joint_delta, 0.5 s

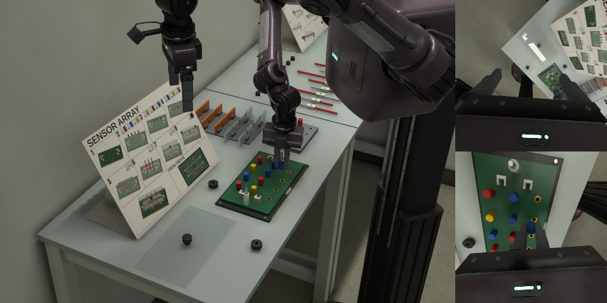R joints 26 75 -89 130 -41 -47 64, 170 -240 927, 0 1 -100, -85 53 0, 14. L joints 131 0 -117 74 -78 46 159, 512 -12 1336, 0 0 -100, 0 -100 0, 110. Torso joints 934. Base. Camera 764 1111 1967, -25 -79 -56, -95 30 0

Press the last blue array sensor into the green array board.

R543276576384259484819486 L501499502502499500502500 B500500500
